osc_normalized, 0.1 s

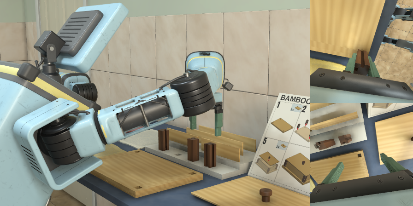R 588 -186 169, 0 0 -100, 0 -100 0, 110. L 336 161 64, 0 0 -100, -100 -1 0, 30. Base. Camera -349 -1274 503, 56 81 -17, 82 -57 -2

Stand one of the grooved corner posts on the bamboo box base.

[0.000, 0.000, 0.000, 0.000, 0.000, 0.000, -1.00, 0.000, 0.000, 0.003, 0.000, 0.000, 0.000, 1.00, 0.000, 0.000, 0.000]
